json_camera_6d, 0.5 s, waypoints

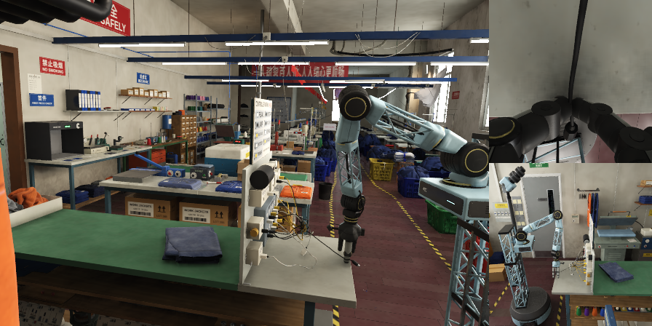R 478 441 1631, -3 97 23, 26 -21 94, 0, tips 0 -10 176, 30 95 176, 0 8 179, -30 94 176. Base. Camera 702, 3 -99 -15
{"arm": {"position": [0.478, 0.441, 1.631], "rotation": [-0.964, -0.092, 0.250, 0.264, -0.211, 0.941], "gripper": 0.000, "thumb": [0.000, -0.010, 0.176], "index": [0.030, 0.095, 0.176], "middle": [0.000, 0.008, 0.179], "ring": [-0.030, 0.094, 0.176]}, "base": [0.000, 0.000, 0.000]}

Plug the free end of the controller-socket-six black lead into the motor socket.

{"arm": {"position": [0.432, 0.383, 1.516], "rotation": [-0.665, -0.471, 0.580, 0.690, -0.091, 0.718], "gripper": 0.000, "thumb": [0.000, 0.004, 0.169], "index": [0.030, 0.094, 0.176], "middle": [0.000, -0.016, 0.167], "ring": [-0.030, 0.095, 0.176]}, "base": [0.000, 0.000, 0.000]}
